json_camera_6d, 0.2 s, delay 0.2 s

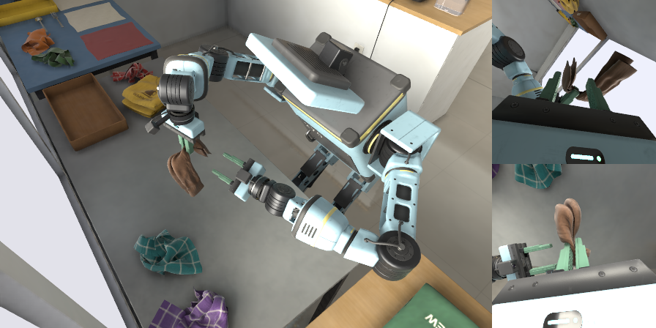R -167 -44 925, -2 64 77, -79 -48 37, 7. L -72 1 967, -79 -46 40, -55 83 -12, 48. Base. Camera 954, 0 -65 -76
{"right": {"position": [-0.167, -0.044, 0.925], "rotation": [-0.607, 0.606, -0.515, -0.795, -0.479, 0.373], "gripper": 0.007}, "left": {"position": [-0.072, 0.001, 0.967], "rotation": [0.272, 0.314, 0.910, -0.545, 0.829, -0.123], "gripper": 0.048}, "base": [0.000, 0.000, 0.000]}

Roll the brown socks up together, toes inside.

{"right": {"position": [-0.141, -0.022, 0.917], "rotation": [-0.608, 0.605, -0.514, -0.794, -0.480, 0.374], "gripper": 0.007}, "left": {"position": [-0.072, 0.001, 0.967], "rotation": [0.271, 0.316, 0.909, -0.546, 0.828, -0.125], "gripper": 0.048}, "base": [0.000, 0.000, 0.000]}
